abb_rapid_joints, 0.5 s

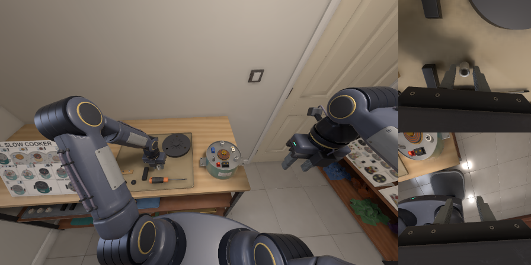R joints -6 -15 5 106 -18 92 11, 282 -263 1223, 0 0 -100, 0 -100 0, 48. L joints 8 34 -6 116 -33 30 18, 398 282 891, 0 0 -100, 5 -100 0, 34. Torso joints 579. Base. Camera 51 9 1592, 67 7 -74, 11 -99 0
T_ROB_R: MoveAbsJ [-5.9,-14.7,5.3,106.3,-18.3,92.2,10.9], vmax, fine, tool0;
T_ROB_R: g_MoveTo 47.7;
T_ROB_L: MoveAbsJ [8.4,33.7,-6.3,115.7,-33.3,30.1,18.0], vmax, fine, tool0;
T_ROB_L: g_MoveTo 33.5;
Set_torso [579.3];
Set_base [0.0,0.0,0.0];

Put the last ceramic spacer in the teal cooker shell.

T_ROB_R: MoveAbsJ [-5.9,-14.7,5.2,106.3,-18.3,92.2,10.9], vmax, fine, tool0;
T_ROB_L: MoveAbsJ [8.4,33.7,-6.3,115.7,-33.2,30.3,18.0], vmax, fine, tool0;
T_ROB_L: g_MoveTo 9.5;
Set_base [0.0,-0.2,0.0];
